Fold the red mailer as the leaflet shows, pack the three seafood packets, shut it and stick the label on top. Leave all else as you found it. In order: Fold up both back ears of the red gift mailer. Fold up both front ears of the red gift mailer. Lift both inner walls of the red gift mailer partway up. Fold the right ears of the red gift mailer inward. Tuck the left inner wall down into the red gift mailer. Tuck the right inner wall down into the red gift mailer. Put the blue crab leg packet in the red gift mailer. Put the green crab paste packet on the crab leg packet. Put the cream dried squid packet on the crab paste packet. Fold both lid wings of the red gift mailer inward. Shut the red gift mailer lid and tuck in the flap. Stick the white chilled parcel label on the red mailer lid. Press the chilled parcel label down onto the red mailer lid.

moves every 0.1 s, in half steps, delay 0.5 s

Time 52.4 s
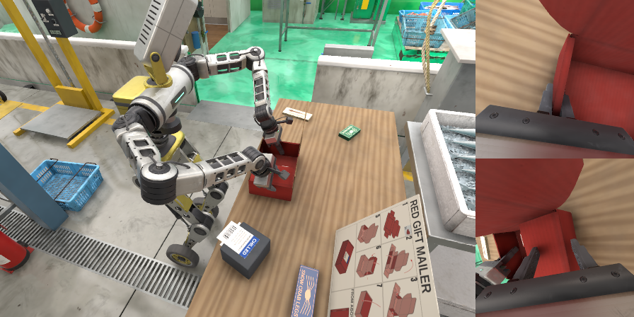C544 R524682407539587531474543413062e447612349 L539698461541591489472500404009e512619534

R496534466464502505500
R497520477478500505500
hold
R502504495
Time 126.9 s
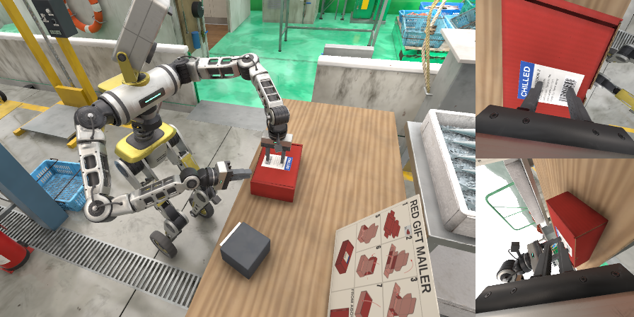C544 R501671407592526529471595509013e382662368 L526682433498600501404498529047e505613500

L500440572472500506500e480500612
L499446566476500506500e474500597
L499466541486500503500
L499486516495500503500
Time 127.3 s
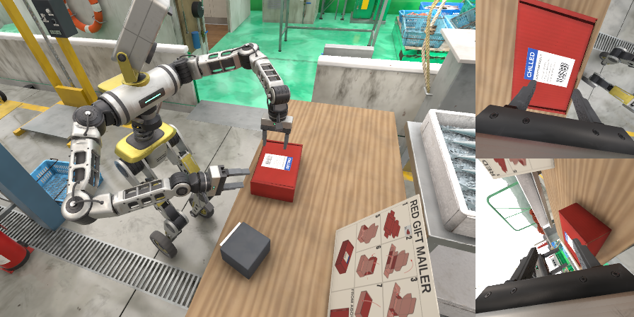C544 R496661392592526528471595509070e376646358 L526666441495599490404498529070e506606515

L500496504
hold
hold
hold
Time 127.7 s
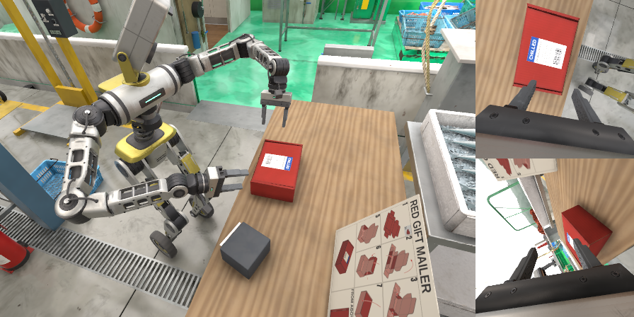C544 R496660390592526528471595509070e375644357 L526653457491595470404500530070e502606539

hold
hold
hold
hold
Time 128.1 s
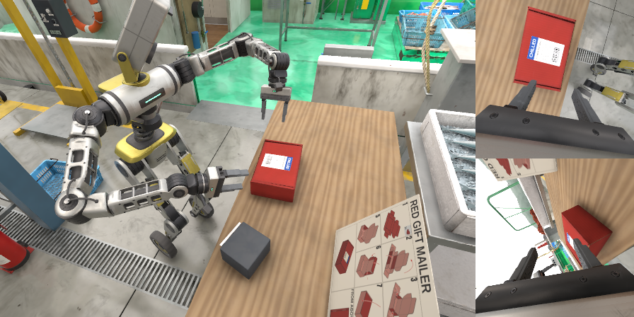C544 R496660390592526528471595509070e375644357 L526651459490594468404500530070e501606542

hold
hold
hold
hold
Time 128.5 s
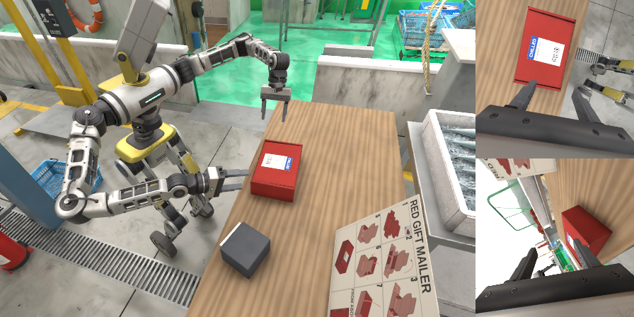C544 R496660390592526528471595509070e375644357 L526651459490594468404500530070e501606542

hold
hold
hold
hold
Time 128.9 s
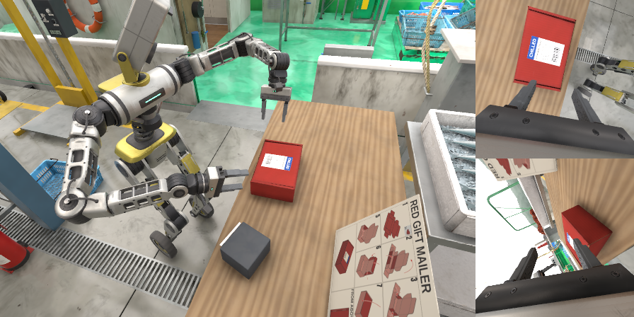C544 R496660390592526528471595509070e375644357 L526651459490594468404500530070e501606542

done
